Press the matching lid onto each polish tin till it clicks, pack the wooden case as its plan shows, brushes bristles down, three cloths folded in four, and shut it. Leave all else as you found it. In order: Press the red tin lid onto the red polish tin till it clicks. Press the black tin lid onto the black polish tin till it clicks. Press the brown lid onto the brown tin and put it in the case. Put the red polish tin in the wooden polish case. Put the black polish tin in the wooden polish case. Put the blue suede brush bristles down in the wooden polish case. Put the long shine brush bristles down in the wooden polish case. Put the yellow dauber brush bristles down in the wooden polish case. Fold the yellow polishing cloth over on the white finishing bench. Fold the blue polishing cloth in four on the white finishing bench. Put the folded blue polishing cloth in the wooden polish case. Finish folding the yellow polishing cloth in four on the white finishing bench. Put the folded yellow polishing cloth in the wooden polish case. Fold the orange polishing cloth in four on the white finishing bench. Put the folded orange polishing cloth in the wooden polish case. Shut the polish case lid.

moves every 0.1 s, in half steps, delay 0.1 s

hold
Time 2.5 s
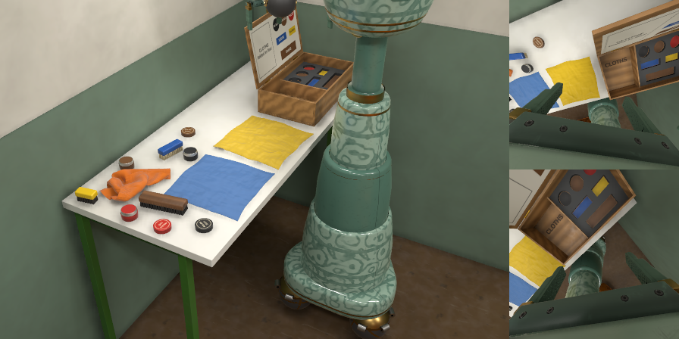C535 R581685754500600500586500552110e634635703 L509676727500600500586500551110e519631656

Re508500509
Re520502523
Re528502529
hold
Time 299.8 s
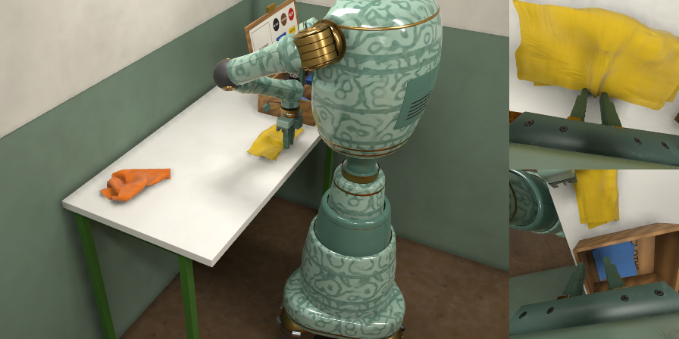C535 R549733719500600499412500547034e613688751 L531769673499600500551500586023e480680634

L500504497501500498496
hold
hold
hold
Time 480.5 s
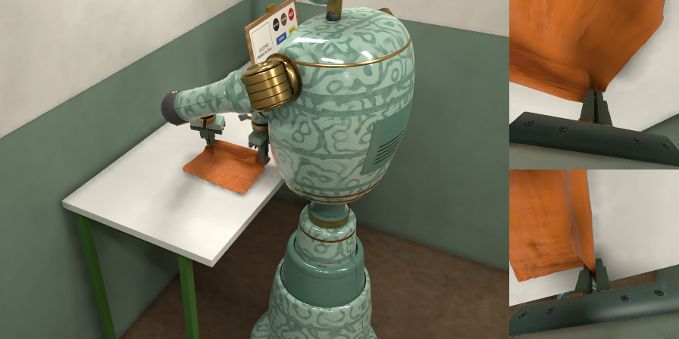C535 R508761639501600501547499588008e568704675 L463760664503596529404496526003e450679581

R511504518478500513500 L503506515
R510502513481500510500 L504506514499502504500
R508500509486500507500 L502504510
R506500502492500503500 L500502506
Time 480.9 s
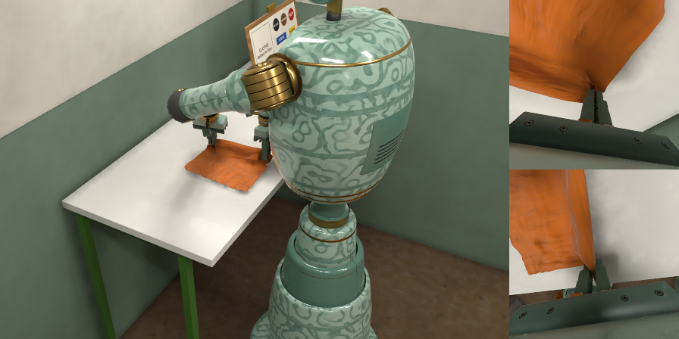C535 R510761642495599490547512588008e578704679 L463761666502596528404494527003e453680585

R504500498496500502500 L499500502499500502500
R503500500
R503500500 L497500500
hold
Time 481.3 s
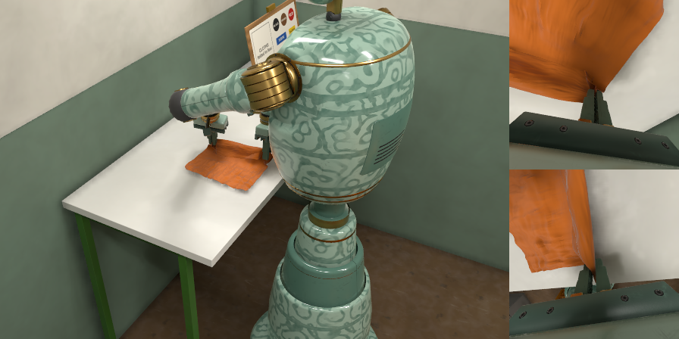C535 R510761642494599488547514587008e579704680 L463761667502596527404494528003e453680586

hold
hold
L500498500
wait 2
L498500499500500500500
L498500499500500500504
L497500500
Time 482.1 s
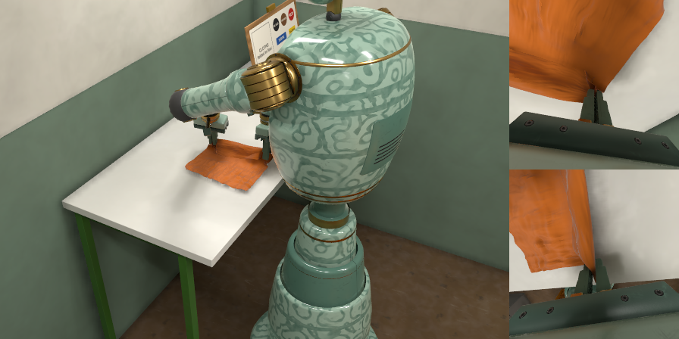C535 R510761642494599488547514587008e579704680 L464761667502596527404494528004e454680586

R501500496500500500509 L496500502502498501507
R500500494
R498500493500500500518 L498500499502500501512
R495500493 L498500499500500500500
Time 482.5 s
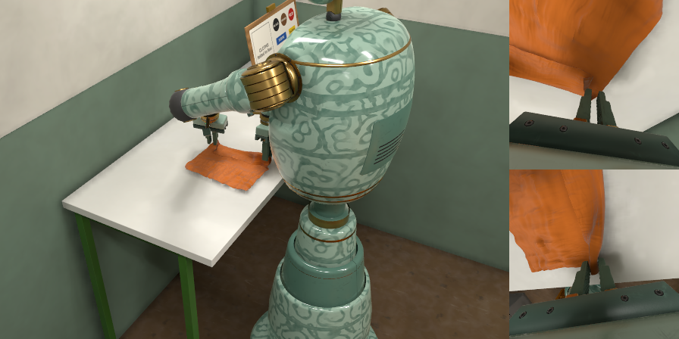C535 R510761641494599487547514587033e579704679 L463762667501596528404493527023e453680586

R495500493500500500513 L497500500500500500509
R497498492
R497498492500500500504 L499498502
hold
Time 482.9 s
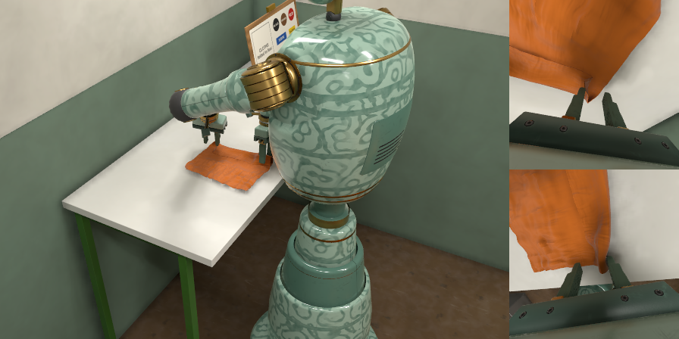C535 R509761639494599487547514587050e578704679 L462762667501596527404493527032e454680586

R498500496
hold
L500500500500500500503
hold
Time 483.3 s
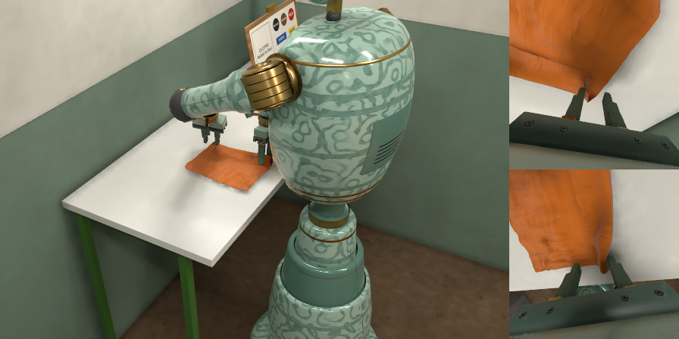C535 R509761639494599487547514587050e577705678 L462761667501596527404493527035e454680586

hold
hold
R500494497503500500500 L500494497498496499500
R498486496505500497500 L498486493496492499500
R495474493510500495500 L496474489494484498500
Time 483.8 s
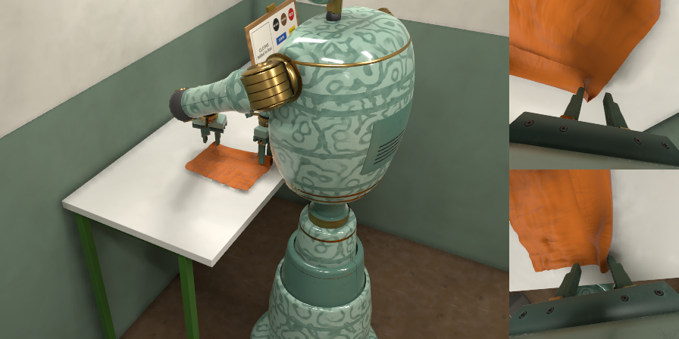C535 R509760639494599489547512588050e576704678 L462760667501597526403494524035e453679586

R492468491514500493497 L496464486494476495503
R487464484515500492497 L490462481492470494500
R486468480514500493500 L488468474490466494500
R484478479510500495500 L488478474491464495500
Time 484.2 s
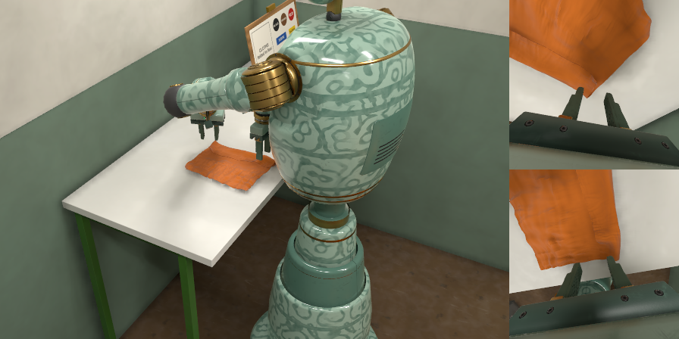C535 R506753635499600500547500588047e567702677 L460753662500598520400499501038e449675584

R485490477 L489488472494462495500
R485496477 L488496471494462495500
R484498476 L485500469493462496500
R482500474 L486500470493464496500
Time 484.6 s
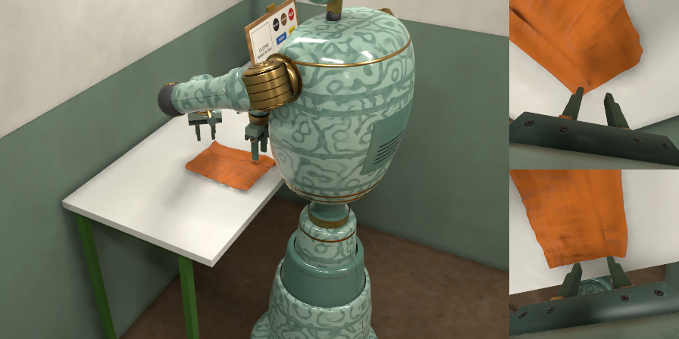C535 R502752630500600501547499588047e561701674 L457752656498599515404502474038e446673581

R482502472499500502497 L486500470493464496500
R482502472 L485500469493462496500
R484500473 L485502469493462496503
R482500474 L486500470494464495500e488488487
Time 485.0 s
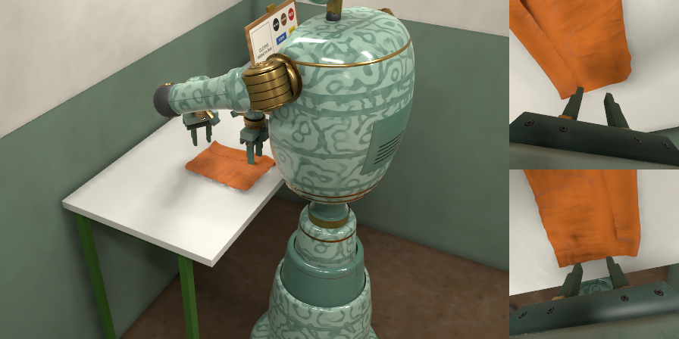C535 R499752626500600500547500588044e556702670 L454752650497599510413502452040e444672578

R482500474 L488500468494464495500
R482500474 L485500469493462496500
R482500474 L486502470493462496500
R482500474 L488500468494464498500
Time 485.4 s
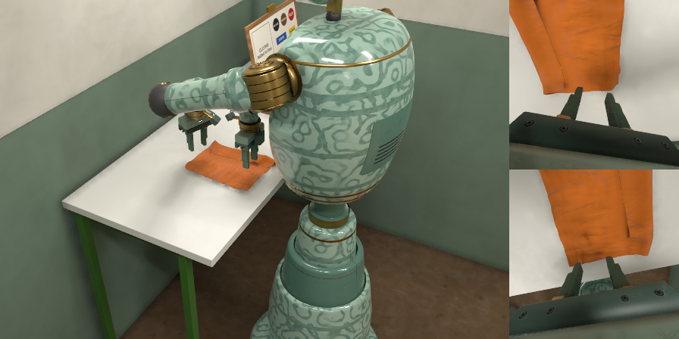C535 R495753620500600500547500588044e552702666 L451753644498600505429502430041e442671575

R484500473 L488500468494464498500
R484500476500500500500 L489500472494466498500
R486502480 L490500475495470496500
R490500487 L493500484495480496500
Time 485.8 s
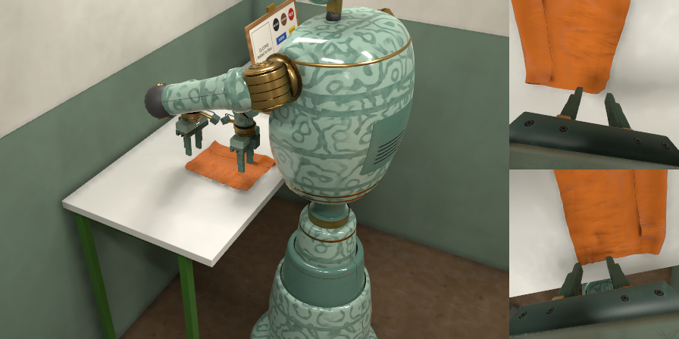C535 R492753615500600501547499588044e548702661 L449753638500600501450501414041e440670571

R495500490 L496500489497488497500
hold
hold
hold
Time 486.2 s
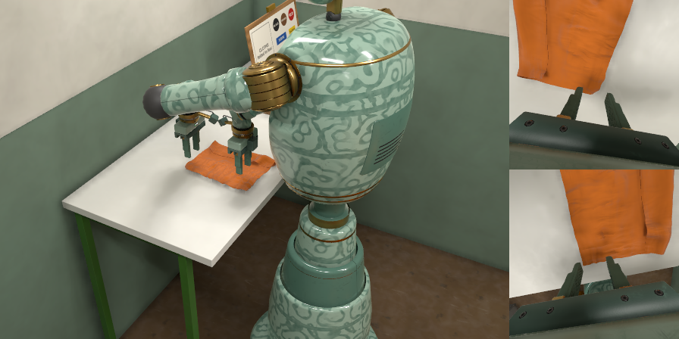C535 R491753614500600500547500588044e547702660 L448753637500600500453500412041e439670571

R501504498 L500504500
R501510498e506508492 L500510503
R501518498e509512489 L500518503
R500526500 L502526504
R498536499 L502536507
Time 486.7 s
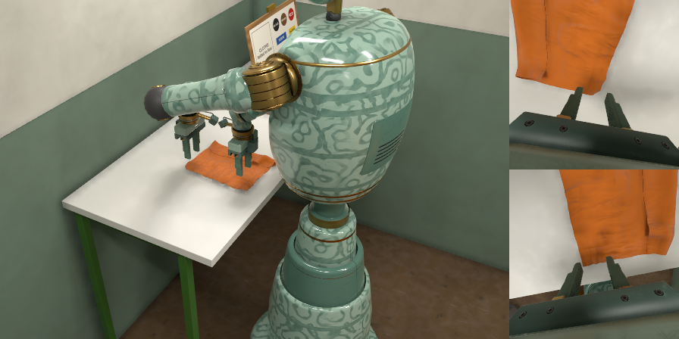C535 R491756614500600500547500588044e548704659 L448756637500600500453500412041e441672572

R498540499 L501540508
R500538500 L500538506
R501532498 L500532506502498501500
R500522497 L502522504
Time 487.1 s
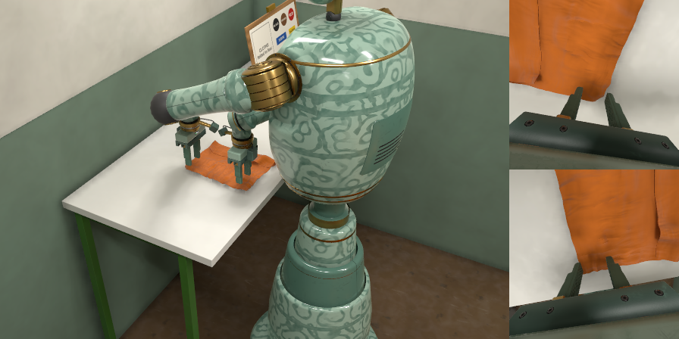C535 R491764614500600500547500588044e550706656 L448764639501600500453500412041e444677575

R500512497 L500514503
R500506500 L500506500
hold
hold
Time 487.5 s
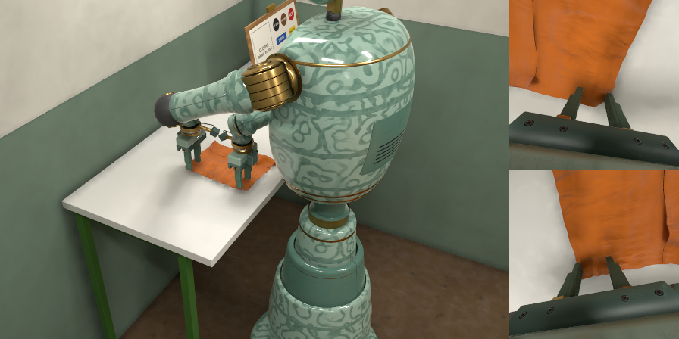C535 R491767614500600500547500588044e550706656 L448767639500600500453500411041e445678575

R501498498
hold
R500502500498500499500 L500502500
R500504500 L500504500
R501506498 L503506500
R501506498 L501504498
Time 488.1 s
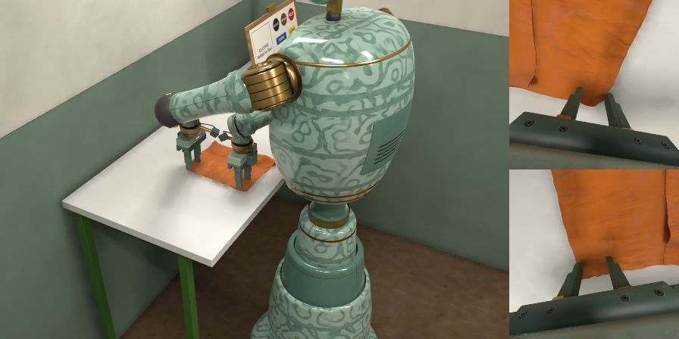C535 R491767614501600500547500588044e550706655 L448767639500600500453500411041e446679575

L500504500
R500504500 L500506500
R500506500 L502506501
R500506500 L501506498
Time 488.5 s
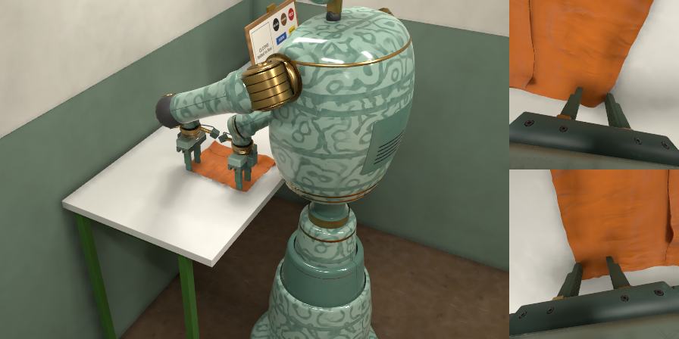C535 R491768614501600500547500588044e550706655 L448769639500600500453500411041e446679576

R501506498500500500497 L501504498
L501504498
R502506501
R502506501500500500500 L500504500
